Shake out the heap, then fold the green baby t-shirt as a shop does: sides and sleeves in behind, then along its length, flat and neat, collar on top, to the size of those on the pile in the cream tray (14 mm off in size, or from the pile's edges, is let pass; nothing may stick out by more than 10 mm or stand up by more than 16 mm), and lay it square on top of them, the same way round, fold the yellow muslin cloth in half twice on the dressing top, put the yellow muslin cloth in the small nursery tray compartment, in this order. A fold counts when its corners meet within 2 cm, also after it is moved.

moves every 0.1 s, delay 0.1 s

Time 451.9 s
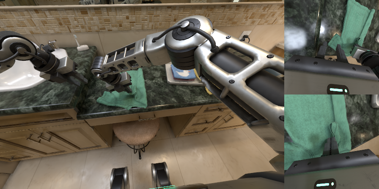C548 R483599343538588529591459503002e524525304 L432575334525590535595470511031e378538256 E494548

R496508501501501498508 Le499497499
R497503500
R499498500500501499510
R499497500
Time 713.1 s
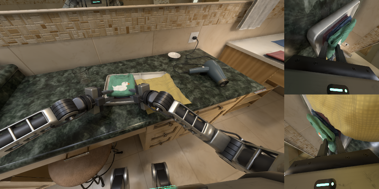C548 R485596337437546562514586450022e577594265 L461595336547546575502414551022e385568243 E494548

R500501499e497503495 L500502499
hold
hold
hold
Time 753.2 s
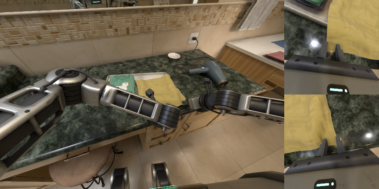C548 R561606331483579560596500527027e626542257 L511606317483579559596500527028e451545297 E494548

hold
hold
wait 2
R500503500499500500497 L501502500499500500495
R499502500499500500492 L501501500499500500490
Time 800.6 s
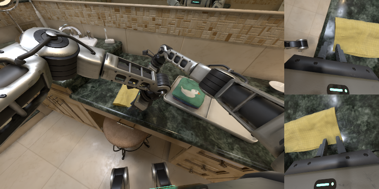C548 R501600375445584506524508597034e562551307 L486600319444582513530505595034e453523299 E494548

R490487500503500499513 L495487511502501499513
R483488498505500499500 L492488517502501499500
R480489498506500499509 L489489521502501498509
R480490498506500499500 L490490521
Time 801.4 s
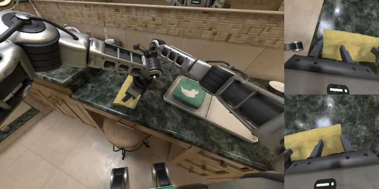C548 R490592374448584515524497597056e561549307 L480593330447583517531500595056e447518298 E494548

hold
R495501504502502500487 L494501503500499498503
R489502508504504499468 L487502505499498496506
R484502511506505499500 L481503507498497495500
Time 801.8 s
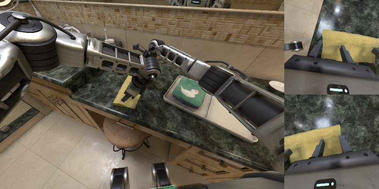C548 R488593376448584519526494596024e559549307 L478593331449585516530500596062e444518298 E494548

R482502513507506500485 L479504508498497494504
R482503514507507500500 L478504509498496493500
R482503513506506500492 L478504508499496494500
R484504511505505500500 L481504507499497495500
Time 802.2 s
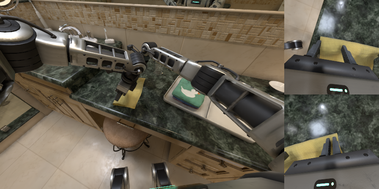C548 R480594382451581532535485593000e552549308 L469595335456589511524500597066e433519298 E494548

R487505508504503500500 L486505505499498497500
R491507505 L490507503
R493509503 L493510502
R495512501 L495511501
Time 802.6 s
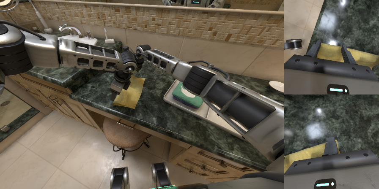C548 R476597384452580536537482591000e545549307 L464598336459591509523500597066e429520297 E494548

R496512500 L496512500
R499511500 L498512500
R499510500 L499510500
R500509500 L500508500
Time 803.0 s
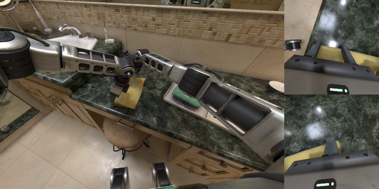C548 R474602384452580536537482591000e542550306 L463603336459591509523500597066e429523297 E494548

R500508500 L500508500
R501506500 L501507500
R500504500 L501504500
R500502500 L500502500
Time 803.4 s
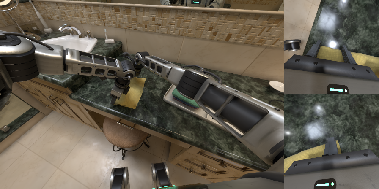C548 R475604384452580536537482591000e541551305 L463605336458590509522500597066e430525298 E494548

L500500500
R500495500 L500495500
R501490500 L501489500
R502485500 L502485500
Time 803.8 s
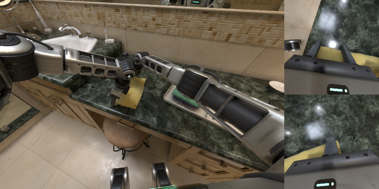C548 R475603384452580536537482591000e542551306 L463603336459591510523500597066e429523297 E494548

R504484500 L504484500500500500497
R509485498498499500500 L510486499500501501500
R517489496496498500500 L518489499500502502495
R524493495495497501500 L525492499501502503500
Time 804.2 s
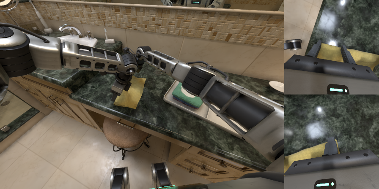C548 R479597383451581533536484592000e548549307 L467597336458590510524500597058e433521298 E494548

R529496494493495501500 L529495499501503504494
R531502493492494501500 L531501498501503504500
R530507494492495501500 L531507499501503503500e535505502
R526513494493496500500 L526511499501502502500e528506500
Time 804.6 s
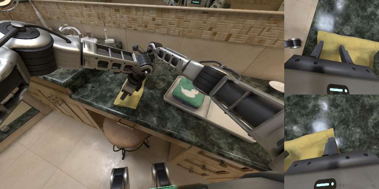C548 R491597381448583521529495595000e557550307 L480598336453587513528500596052e446522299 E494548

R520514495494496500500 L520512499500502501500
R511513497 L510512499500501501500
R503510499 L503510500500500501497
R500508500 L500509500500500500500
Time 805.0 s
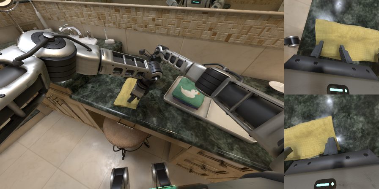C548 R497603379448584514526500597000e558551307 L485603335452586514529501596050e452526299 E494548

R499508500 L500508500
R500507500 L500507501
R500506500 L500505501
L500503500
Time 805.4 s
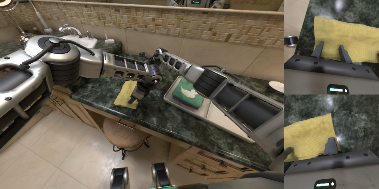C548 R497605379447584514526500597000e556552307 L485606336452587514529501596049e453528299 E494548

hold
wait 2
L500502499
R502502498 L501502498
R505502496500501500500 L503502496500501500500
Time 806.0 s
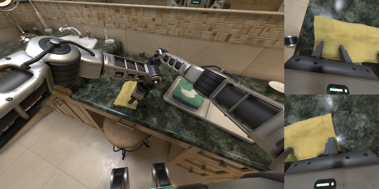C548 R497605379447584515526500597000e557552307 L485606335452587515529500596049e453528299 E494548

R508502493 L506502493
R510502490499502500500 L508502491500502500500
R512503489499502500500 L509502489499502499500
R513502488500502499500 L509502488499502499500
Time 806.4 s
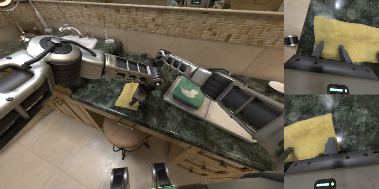C548 R501605376447584516528500596000e566555305 L488606332452586516532500595049e454527299 E494548

R513502487500502499500 L510502488500502500500
R514502487499502500500 L511502488500503500500
R515502487499503500500 L511502487
R515502486 L511502486499502499500
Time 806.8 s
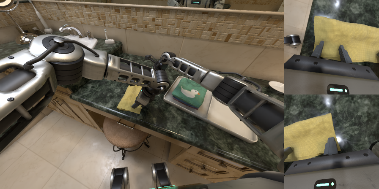C548 R506605370448584518532500595000e576557302 L492606327453586518535500594049e456527298 E494548

R515502485500502500500 L511502486499503499500
R515502485500503500500 L511502486500503500500
R515502486 L510502487500502500500
R514502486499502499500 L510502487499502500500
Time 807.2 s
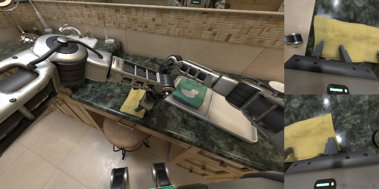C548 R512605365449583520535499594000e586558297 L497606322454586519538500592049e459527298 E494548

R513502487499502499500e516504490 L509502488499502500500
R512502488499502500500 L509502489500502500500
R511502489499502500500 L509502490500502499500
R510502489500502500500 L508502490499502499500
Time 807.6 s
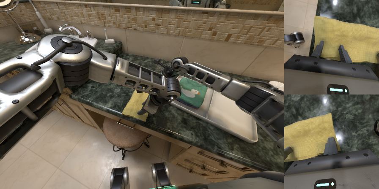C548 R517605359449584521538500593000e592559293 L501605317454586521541500591049e461527298 E494548

R509502491 L507502491
R508502493499501500500 L505502493500501500500
L503502496500501500500
R502502498
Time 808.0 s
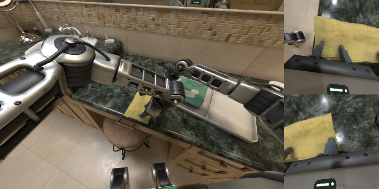C548 R520605357449583522539500592000e596559291 L503605315454586522542500591049e463527297 E494548

R500502499500500499500
hold
hold
R500496500 L500495499
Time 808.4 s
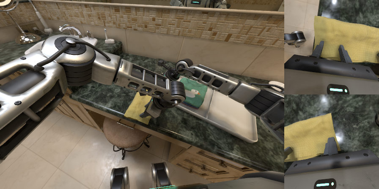C548 R520605357450584522539499592000e596559291 L503605315454586521542500591049e463527297 E494548

R500489500 L500488499
R500483500 L500482500
R500482500 L500482500
R501484500499501500500 L499485501500500499500
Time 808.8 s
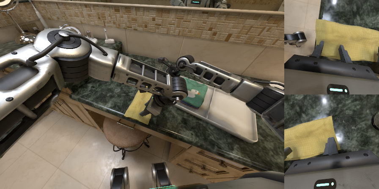C548 R520599356450584522539500592000e597556292 L503599314455587521543500590049e462523297 E494548

R502486500498503499500 L498489502
R503488500496505498500 L496491503499499497500
R504488501495506498510 L495491504499499496496
R505489501494508498507 L492492505499499495500
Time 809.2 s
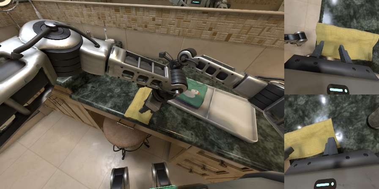C548 R521594356453586520545503589003e596554293 L501595316458589520542499591046e457520298 E494548

R506490501493510497500 L492493505499499494497
R506490501492512496500 L491494506499499493500
R506490500492513496505 L490494508499499492497
R507491500492514496500 L490494508498499492500
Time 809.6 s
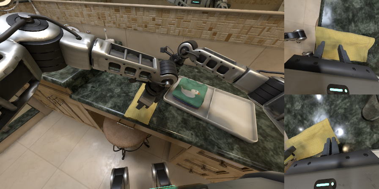C548 R524589357461590518560510579008e595550295 L497592318467593518540496591040e448518298 E494548

R508492500492515496500 L489495508498498492500
R508493500492516496500 L489496508498498492500
R507493501492517496504 L490495508498499492496
R506493500492517497500 L490495508498499492500
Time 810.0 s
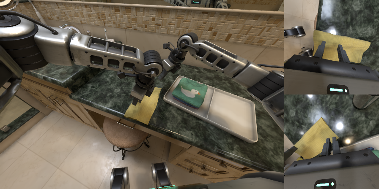C548 R527586357470594515578515561012e593547298 L493589322478596515538494592036e437518298 E494548

R505494500493516498500 L490496508498499492500
R504496500495516498500 L492496507498499493500
R504496500496516498504 L493496507498500494497
R503496499496516499500 L493496506498500494500
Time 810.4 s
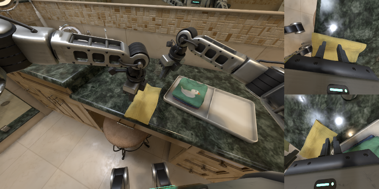C548 R529584357476596513590517539016e592545299 L489588325488599512536493593033e429518297 E494548

R501497499496516500500 L494496506498500494500
R501498499497516501500 L495497506498500494500
R501498499498517501504 L494497507498500494500
R501498499498517500500 L494496508498500494500
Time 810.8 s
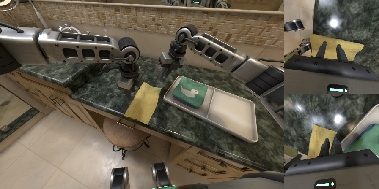C548 R530582356479597514597519515020e592545299 L487586328497600509536493593033e422519295 E494548

R500498499498518500500 L494496507498500494497
R500498498498518501500 L494497507498500495500
R500498498498519501503 L494497507498500495500
R501498498499519501500 L496496507498501495500
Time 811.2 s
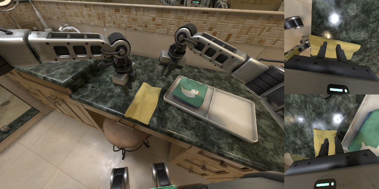C548 R530581356483597517597520488023e592545299 L484584331506600506535493593030e418521294 E494548

R500498498499518502500 L496497508498501495500
R500499498499518502500 L497497508498500495500
R500500498498519502503 L498498507498500495500
R500499498498519502500 L498498506498500496500
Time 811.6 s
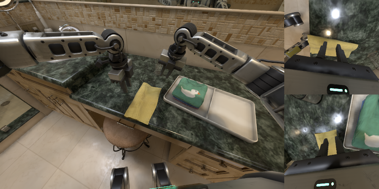C548 R530581355485597520590522461026e592546299 L483583334513599503535493593030e416523293 E494548

R500499498499518502500 L499498506498500496500
R499499498499517503500 L500498507499500496500
R499500498498517504500 L502499506499500497497
R499500499497517504500 L503500506499500498500
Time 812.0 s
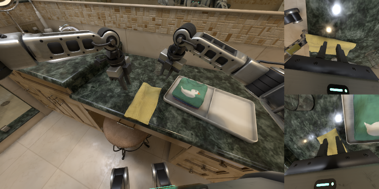C548 R530581354486597521575524439026e592546299 L483582337518598500535493594028e415524293 E494548

R499501499497516504500 L504500506499500498500
R498501498496516504500 L505500507499500497500
R497501498495517505500 L507500508
R496501499494517506500 L508500508500500498500
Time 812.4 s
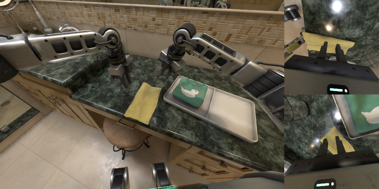C548 R529581353485597519556524421026e591548299 L485582340522598499535493594027e418525294 E494548

R496501499494517506500 L508500508499500498500
R496501499494517505500 L508500509499500498500
R495502499493517505500 L509500509500501498500
R495502499493516506500 L508500509500500498500
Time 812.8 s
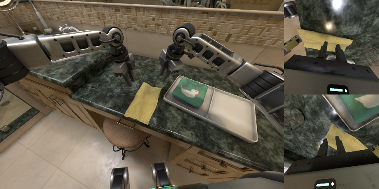C548 R527581353481597514532520407026e589549299 L489582343525597498535493593027e422526296 E494548

R495502499493515506500 L508500509
R496501499493514505500 L508500509499500499500
R495501499493513504500 L508500508
R495501499494512504500 L507500507500500498500
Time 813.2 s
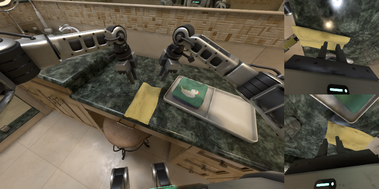C548 R525582353476597509510511401026e587551300 L492582347526596497535494594027e427527297 E494548

R496502499494511503500 L507499507
R497501499495509503500 L506500506500500499500
R498501500496507502500 L505500504
R499500500498504501500 L502500502
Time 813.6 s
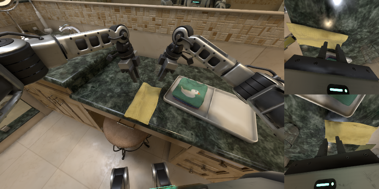C548 R524583352473596505496504400026e586551300 L494582349528596497535493594027e431528298 E494548

hold
R500500500
R500500500500500500500
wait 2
R499500500 L499500500 B500500499
R498500500 L498500500 B500500497
R497500501 L497500500500499499500 B500500494
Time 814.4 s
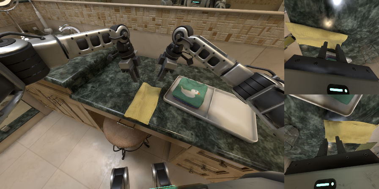C548 R523582352473596505495503400026e586551300 L494582350528596497535493594027e431528298 E494548

R496500501500499500500 L496500500 B500500490
R494500501500498500500 L495500500500499500500 B500500487
R492501501500498500500 L493500499500498500500 B500500485
R490500501500498500500 L489500499500497500500 B500500483
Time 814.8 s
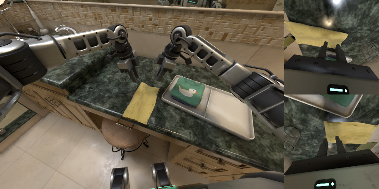C548 R521582353473596504496503400026e584551301 L493582350528596497533493594027e429528298 E494548

R487500502500497500500 L486500499500497500500 B500500480
R485500502500497500500 L485500499500497500500 B500500478
R483500502500497500500 L484500498500497500500 B500500478
R481500502500496500500 L482500498499496501500 B500500478
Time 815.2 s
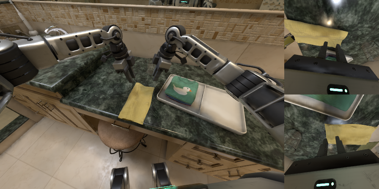C548 R515583353472596503500503400026e579551303 L487582349529596499529493595027e423528296 E494548

R480500501500496500500 L481500498499496500500 B500500478
R481500501500496500500 L481500497500496500500 B500500478
R480499501501496500500 L481500496500496500500 B500500478
R480500501501496500500 L481500497500496500500 B500500480
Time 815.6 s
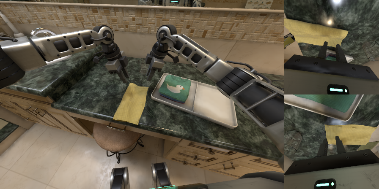C548 R507583354472596501507503400026e572550305 L479582348528596500523493597027e416527294 E494548

R481500500500496500500 L482500497500496500500 B500500482
R482500500500496500500 L483500496500496500500 B500500485
R484500500500496500500 L485500496500496500500 B500500488
R486500500500497500500 L487500497500497500500 B500500491
